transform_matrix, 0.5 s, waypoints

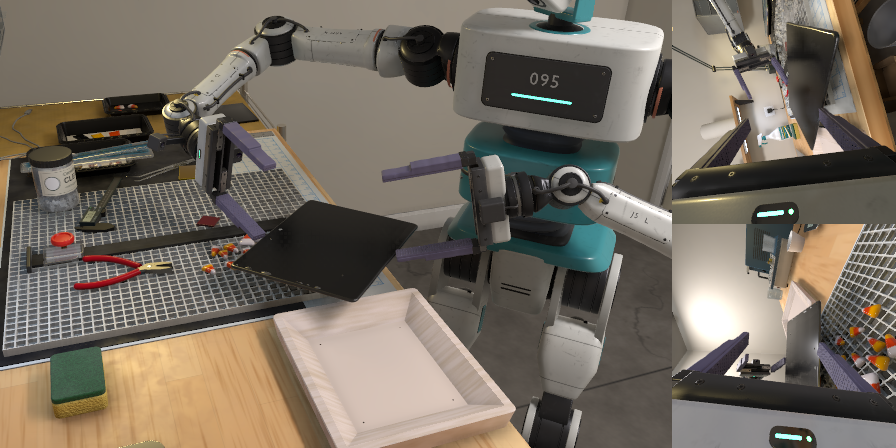R 464 -366 132, 43 88 -23, -8 -21 -97, 128. L 419 -149 133, 40 -89 -22, -6 21 -98, 128. Camera 1339 159 638, -80 -36 -47, -42 91 2
right matrix: 0.901 -0.080 0.427 0.464 -0.434 -0.211 0.876 -0.366 0.020 -0.974 -0.225 0.132; gripper: 0.128
left matrix: -0.913 -0.065 0.403 0.419 -0.407 0.211 -0.889 -0.149 -0.027 -0.975 -0.219 0.133; gripper: 0.128

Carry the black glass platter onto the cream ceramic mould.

right matrix: 0.914 -0.080 0.399 0.553 -0.406 -0.124 0.905 -0.271 -0.023 -0.989 -0.146 0.138
left matrix: -0.828 -0.081 0.554 0.466 -0.560 0.100 -0.822 -0.105 0.011 -0.992 -0.129 0.145
